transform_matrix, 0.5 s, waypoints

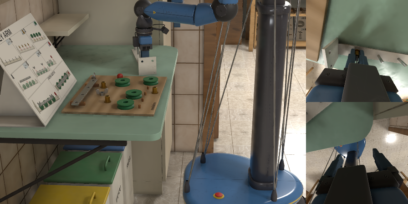R 272 -177 130, 0 0 -100, -4 -100 0, 94. L 392 122 23, 0 0 -100, 24 -97 0, 15. Base. Camera 176 1997 597, 9 -93 -36, -100 -9 -2
right matrix: 0.999 -0.039 -0.003 0.272 -0.039 -0.999 0.001 -0.177 -0.003 -0.001 -1.000 0.130; gripper: 0.094
left matrix: 0.970 0.241 0.002 0.392 0.241 -0.970 0.000 0.122 0.002 0.001 -1.000 0.023; gripper: 0.015
base: 0.000 0.000 0.000

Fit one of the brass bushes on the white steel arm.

left matrix: 0.970 0.242 0.002 0.392 0.242 -0.970 0.000 0.122 0.001 0.001 -1.000 0.022; gripper: 0.028
base: -0.001 0.000 0.000
